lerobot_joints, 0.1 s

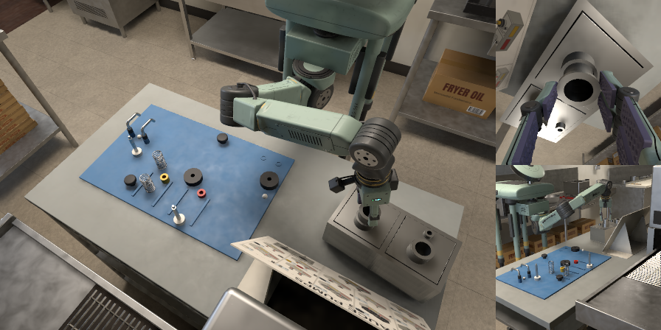R joints 19 116 -70 93 -55 97 144, 588 304 1081, -10 18 -98, -87 -50 0, 48. Torso joints 615. Base. Camera 1031 275 1774, -49 -33 -81, -50 86 -5
{"j1.pos": 19.0, "j2.pos": 115.7, "j3.pos": -69.8, "j4.pos": 92.6, "j5.pos": -54.8, "j6.pos": 97.3, "j7.pos": 144.0, "grip.pos": 40, "t1.pos": 615.1, "forward.pos": 0.0, "left.pos": 0.0, "turn_left.pos": 0.0}

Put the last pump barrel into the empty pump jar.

{"j1.pos": 19.8, "j2.pos": 114.4, "j3.pos": -71.0, "j4.pos": 95.2, "j5.pos": -56.0, "j6.pos": 95.3, "j7.pos": 144.3, "grip.pos": 55, "t1.pos": 615.4, "forward.pos": 0.0, "left.pos": 0.2, "turn_left.pos": 0.0}
